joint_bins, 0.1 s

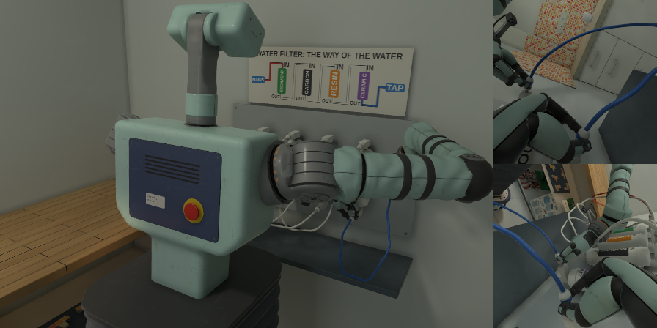R joints 61 73 -50 91 121 -70 -55, 557 -300 1035, 45 -15 -88, 1 99 -17, 4, tips 14 27 104, 13 49 105, 5 38 52. L joints 68 4 -55 52 90 -39 -45, 555 -189 924, 36 -29 -89, 1 95 -31, 4, tips 13 -27 104, 13 -48 105, 6 -37 53. Torso joints 290. Camera -618 -493 1433, 82 49 -28, 52 -86 1

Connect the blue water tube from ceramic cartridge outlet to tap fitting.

129 126 128 125 128 127 127 0 128 128 128 128 128 128 128 128 128 129 126 130 123 131 127 123 0 128 128 128 128 128 128 128 128 128 128
